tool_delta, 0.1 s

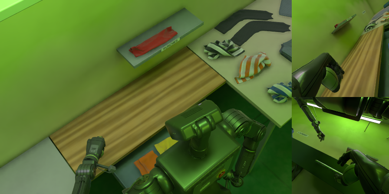R 180 1712 717, -88 27 40, -24 -96 12, 33, tips 15 23 125, 24 71 126, 6 71 125, -10 40 66, -22 39 60. L -274 1480 716, 6 88 47, -11 47 -87, 0, tips 21 -44 80, 18 -45 123, 6 -44 74, -10 -40 66, -22 -39 60. Base. Camera 2433, -4 83 55, 100 5 0

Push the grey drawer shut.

R500500500500500500501t500500500i500500500m500500500r500500500l500500500 L500500501t500499500i500499501m500500500r500500500l501500501 B500500500
